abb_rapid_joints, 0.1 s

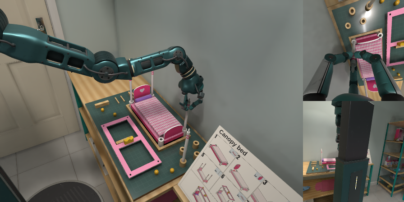R joints 27 54 46 -25 -65 -144, 614 -329 206, 0 -4 -100, -50 87 -4, 6, tips 0 -11 151, 9 5 151, -11 6 151. Torso joints 690. Base. Camera -4 -702 790, 56 54 -62, 70 -71 2
MoveAbsJ [27.3,54.3,45.5,-24.6,-65.2,-144.1], vmax, fine, tool0;
g_MoveTo 6.2;
Set_thumb [0.0,-11.1,151.2];
Set_index [9.3,5.4,151.2];
Set_middle [-10.7,6.2,151.1];
Set_torso [690.0];
Set_base [0.0,0.0,0.0];

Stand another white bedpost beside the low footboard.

MoveAbsJ [27.3,54.5,44.9,-24.7,-64.9,-143.9], vmax, fine, tool0;
g_MoveTo 7.9;
Set_thumb [0.0,-12.1,151.2];
Set_index [10.5,6.0,151.4];
Set_middle [-11.9,6.8,151.3];
